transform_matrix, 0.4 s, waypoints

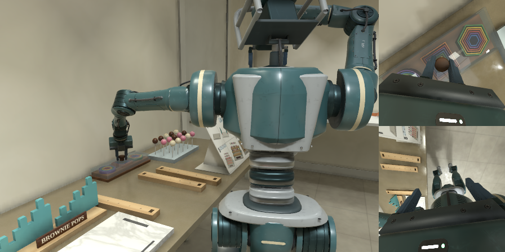R 287 0 502, 0 0 -100, 0 -100 0, 110. L 460 688 63, 35 17 -92, 43 -90 0, 31. Base. Camera -854 99 527, 96 17 -21, 17 -98 -2
right matrix: 1.000 0.000 0.002 0.287 0.000 -1.000 0.003 0.000 0.002 -0.003 -1.000 0.502; gripper: 0.110
left matrix: 0.829 0.434 0.353 0.460 0.400 -0.901 0.167 0.688 0.391 0.003 -0.921 0.063; gripper: 0.031
base: 0.000 0.000 0.000

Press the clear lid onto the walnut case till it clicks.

right matrix: 1.000 0.000 0.000 0.288 0.000 -1.000 0.001 0.002 0.000 -0.001 -1.000 0.502
left matrix: 0.833 0.432 0.345 0.460 0.400 -0.902 0.164 0.688 0.382 0.001 -0.924 0.043; gripper: 0.019
